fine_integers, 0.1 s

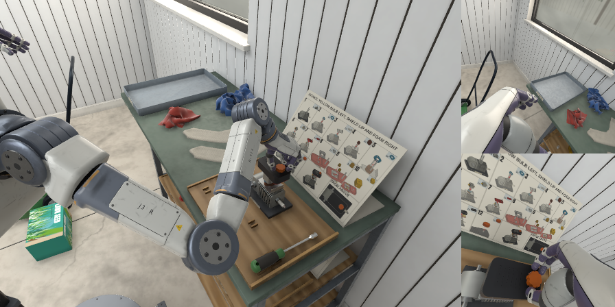R 405 -631 197, -1 0 -100, 39 -92 -1, 28, tips 16 25 124, 24 69 125, 6 68 124, -10 42 56, -22 42 51. L 519 273 437, 25 -73 -64, -91 -41 11, 96, tips 15 12 123, 21 -106 124, 4 -106 125, -13 -107 122, -28 -104 102. Camera -219 -630 739, 75 18 -63, 23 -97 0
40528,-63129,19681,-30741,-6170,113,2842,1558,2509,12421,2368,6906,12525,635,6795,12434,-970,4238,5605,-2171,4163,5099,51857,27300,43668,20837,-12741,8824,9600,1504,1196,12309,2111,-10564,12425,399,-10617,12531,-1256,-10692,12153,-2815,-10436,10223

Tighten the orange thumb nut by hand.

40551,-63115,19781,-27738,-14660,1,2937,1558,2409,12421,2389,6872,12530,635,6839,12435,-970,4038,5805,-2171,4063,5199,51795,27282,43698,20855,-12734,8831,9600,1503,1196,12309,2112,-10563,12425,399,-10616,12531,-1257,-10692,12153,-2815,-10435,10223
